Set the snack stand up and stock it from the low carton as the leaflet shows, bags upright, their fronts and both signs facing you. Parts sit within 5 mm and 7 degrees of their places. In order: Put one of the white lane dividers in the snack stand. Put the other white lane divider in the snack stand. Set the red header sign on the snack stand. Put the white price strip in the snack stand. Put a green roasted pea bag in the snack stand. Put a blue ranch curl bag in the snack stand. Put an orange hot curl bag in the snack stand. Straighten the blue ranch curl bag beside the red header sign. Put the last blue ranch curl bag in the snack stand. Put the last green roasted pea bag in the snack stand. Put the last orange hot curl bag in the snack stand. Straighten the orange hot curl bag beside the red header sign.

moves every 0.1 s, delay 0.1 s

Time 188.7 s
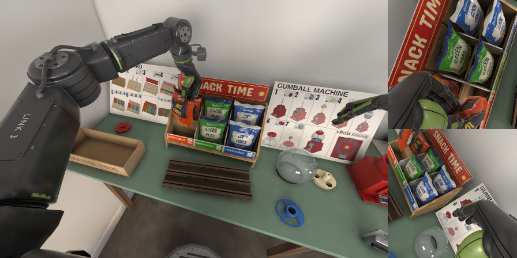C545 R595561306500600500469500595096t515488623i521606624m504606625r487607622l472604602e635547224 L494581371466590474430457443004t518464625i521444625m504446625r488442622l473438609e438535319 E509545

L499505500
L499509501501499498500
L499513501501499498500
L497515501501498498500
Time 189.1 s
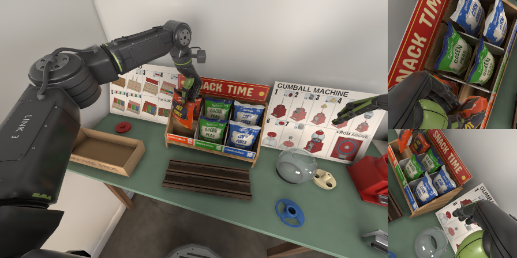C545 R595561306500600500469500595096t515488623i521606624m504606625r487607622l472604602e635547223 L494584371468591474430459442004t518464625i521444625m504446625r488442622l473438609e436537319 E509545

L497516501
L496516501501498499500e496505500
L496516501502496499500
L497514500503493499500
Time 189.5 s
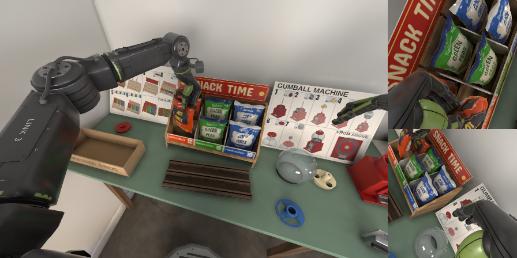C545 R595561306500600500469500595096t515488623i521606624m504606625r487607622l472604602e635547223 L493591372470592474431460440004t518464625i521444625m504446625r488442622l473438609e434540319 E509545

L498513499503491498500
L497509500502493498500
L497506500501495499500
hold
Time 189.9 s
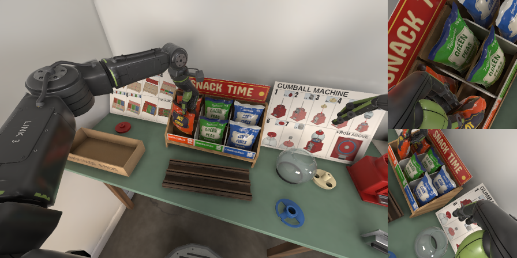C545 R595561306500600500469500595096t515488623i521606624m504606625r487607622l472604602e635547223 L493597373475593475437464431004t518464625i521444625m504447625r488442622l473438609e431542319 E509545

hold
hold
hold
hold
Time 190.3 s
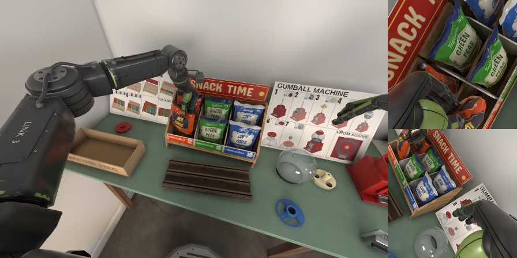C545 R595561306500600500469500595096t515488623i521606624m504606625r487607622l472604602e635547223 L493597373475594474438465430004t518464625i521444625m504447624r488442622l473438609e431542319 E509545

L498501498501498500500
L498504498501495499500
L497508498502492497500
L496512498502489496500
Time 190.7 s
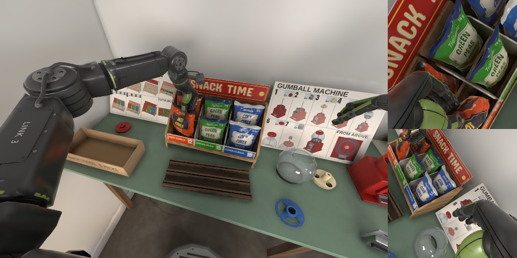C545 R595561306500600500469500595096t515488623i521606624m504606625r487607622l472604602e635547223 L492598372477594474440465428004t518464625i521444625m504447625r488442622l473438609e430542319 E509545

L495514499501488496500
L494515501500489496500
L495515502499493496500
L494513503497496496500
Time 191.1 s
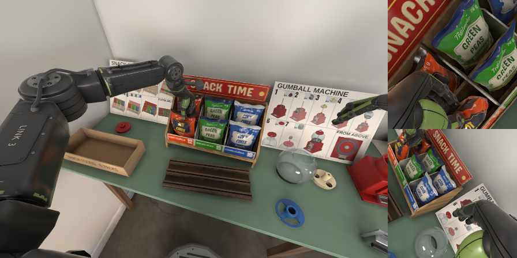C545 R595561306500600500469500595096t515488623i521606624m504606625r487607622l472604602e635547224 L492604373486595473451470418004t518464625i521444625m504447625r488442622l473438609e426545318 E509545

L495509502497498496500
L497505501498500498500
L498502500
hold
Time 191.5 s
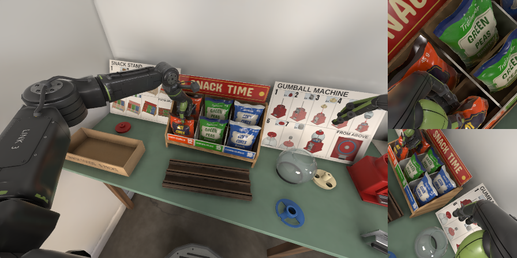C545 R595561306500600500469500595096t515488623i521606624m504606625r487607622l472604602e635547223 L490609374492595469453469418004t518464625i521444625m504447625r488443622l473438609e425549318 E509545

hold
hold
L499499500501500499500
L499499501504500498500e498497500
L499499502506500498500
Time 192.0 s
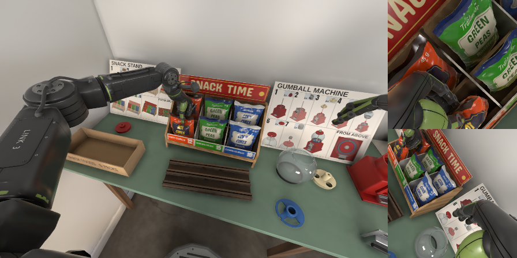C545 R595561306500600500469500595096t515488623i521606624m504606625r487607622l472604602e635547223 L490609374492595469452470418004t518464625i521444625m504447625r488443622l473438609e424549318 E509545

L500498503507500498500
L500497503508500498500
L500498503508500497500
L500498503507500497500
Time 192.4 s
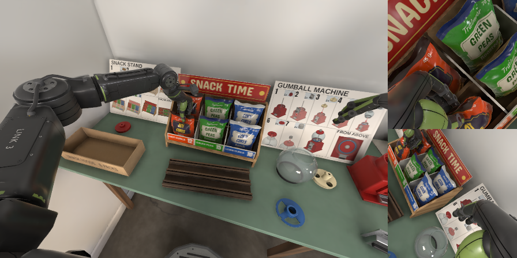C545 R595560306500600500469500595096t515488623i521606624m504606625r487607622l472604602e635547224 L491608376495598479452479415004t518464625i521444625m504447625r488443622l473438609e422547317 E509545

L499499502505500498500
hold
L499499500501500500500
hold
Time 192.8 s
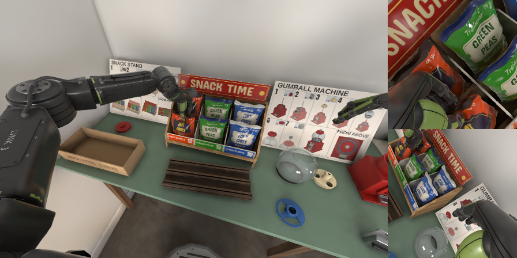C545 R595560306500600500469500595096t515488623i521606624m504606625r487607622l472604602e635547224 L491608377498599487451487414004t518464625i521444625m504447625r488443622l473438609e419548316 E509545

hold
hold
Lt496510498i500487500m500485500r500490500l500492500
Lt496523498i500474500m500472500r500481499l500483500
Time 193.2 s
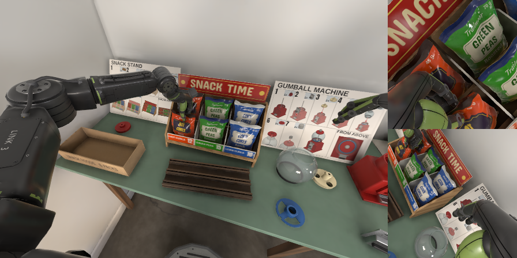C545 R595560306500600500469500595096t515488623i521606624m504606625r487607622l472604602e635547224 L491608377498599487451487414007t518465625i521442625m504444625r488442622l472437609e419548316 E509545

L499498498t495525497i499473499m501471499r500480499l499484500
Lt498516499i499485499m501477498r500480498l500490500
Lt500503500i500499500m501485498r500484498
L499499502t501497501i501505500m500490499r500487499
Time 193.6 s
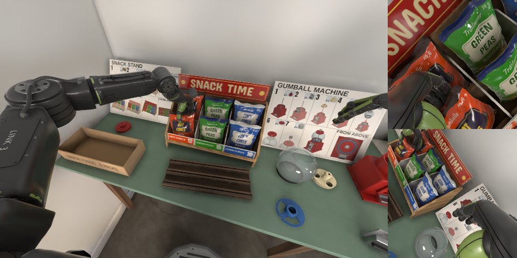C545 R595560306500600500469500595096t515488623i521606624m504606625r487607622l472604602e635547224 L491608377497599487451487414054t514488623i520419625m505418623r488420620l472421610e419548317 E509545

Lt501496501i501505501m500494501
Lm499497502r499495500
Lm499499502r499497501
Lm499501502r499498501
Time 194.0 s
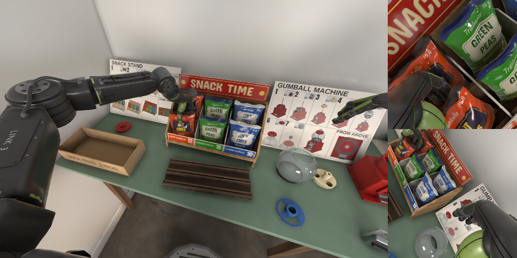C545 R595560306500600500469500595096t515488623i521606624m504606625r487607622l472604602e635547225 L491608377498599487451487414049t515484624i521423625m504416624r488417620l472421610e419548317 E509545

Lm499501501r499499501
Lm499502501r499500501
Lm499502501r499500501
Lr499500501
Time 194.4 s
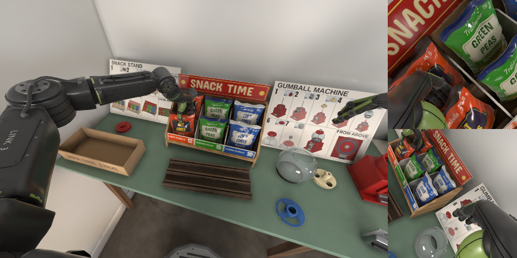C545 R595560306500600500469500595096t515488623i521606624m504606625r487607622l472604602e635547225 L491608377498599487451487414047t515484624i521423625m504420625r487420621l472421610e419548316 E509545

Lm500501500
L499498500r500499500
L498498499
L498497499
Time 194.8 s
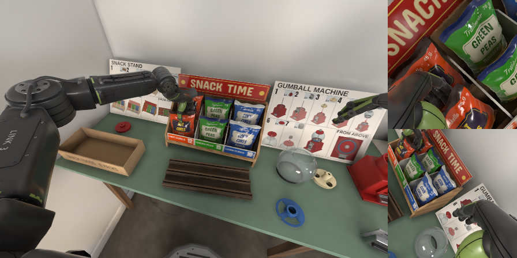C545 R595560306500600500469500595096t515488623i521606624m504606625r487607622l472604602e635547224 L491608377498599487451487414045t515484624i521423625m504423626r487422622l472421610e419548316 E509545

L498496500
L499493500
L499487501
L499481502m501500500
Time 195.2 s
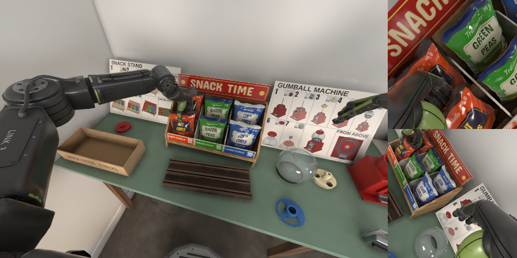C545 R595560306500600500469500595096t515488623i521606624m504606625r487607622l472604602e635547224 L491605377497599487451487414045t515484624i521424625m504423626r487422622l472421610e419546316 E509545

L498475502r500499499
L495470500
L489468497e494483496
L482469492m499500500r500501500
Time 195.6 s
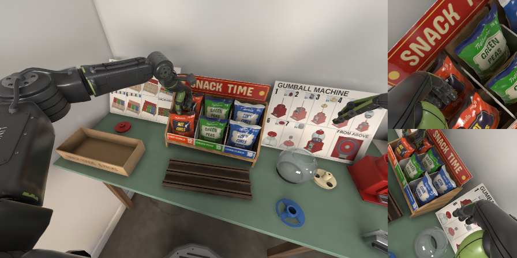C545 R595560306500600500469500595096t515488623i521606624m504606625r487607622l472604602e635547224 L489594377497599487451487414045t515484624i521424625m505423626r487421621l472421610e417542314 E509545

L474472487
L467477483
L467480482
L470485483
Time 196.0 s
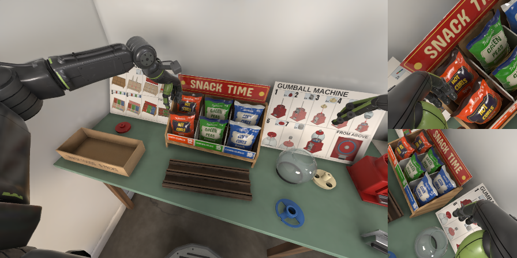C545 R595561306500600500469500595096t515488623i521606624m504606625r487607622l472604602e635547223 L478585372498599487451488414045t515484624i521424625m504423626r487422621l472421610e409538310 E509545

L477489487
L484492491
L492495495
L497498497
